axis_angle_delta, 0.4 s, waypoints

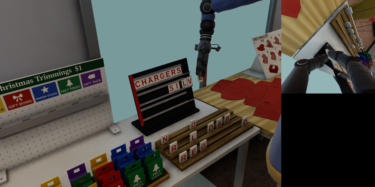R 720 -483 177, -17 45 -88, -50 73 47, 22, tips 0 -9 175, 15 8 176, -15 62 178. Camera 77 490 627, 69 -58 -43, -67 -74 -9

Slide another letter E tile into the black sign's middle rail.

position: 1.5 0.0 -0.5; rotation: -0.62 -0.42 0.66 0.3; gripper: 0.7; thumb: 0.0 1.0 -0.4; index: 0.0 -1.7 -0.9; middle: 0.0 0.0 0.0
